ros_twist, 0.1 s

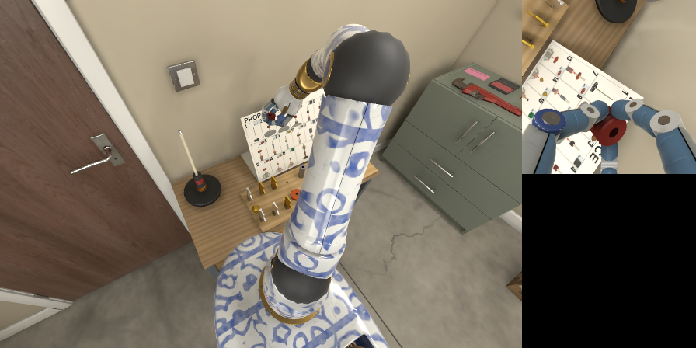R 515 -195 349, 40 34 -85, 88 11 46, 23, tips 0 -9 146, 9 6 147, -34 20 148. Base. Head -29 54. Camera 4 116 867, 51 -28 -81, -48 -88 0

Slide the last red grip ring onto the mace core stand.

twist: {linear: {x: 0.092, y: 0.257, z: 0.047}, angular: {x: -0.01, y: -0.03, z: 0.37}}
gripper: {position: 0.009}
thumb: {thumb_x: 0.000, thumb_y: 0.000, thumb_z: 0.000}
index: {index_x: 0.000, index_y: 0.000, index_z: 0.000}
middle: {middle_x: 0.000, middle_y: 0.000, middle_z: 0.000}
cmd_vel: {linear: {x: 0.000, y: 0.000}, angular: {z: 0.00}}
head: {pan: 0.00, tilt: 0.00}
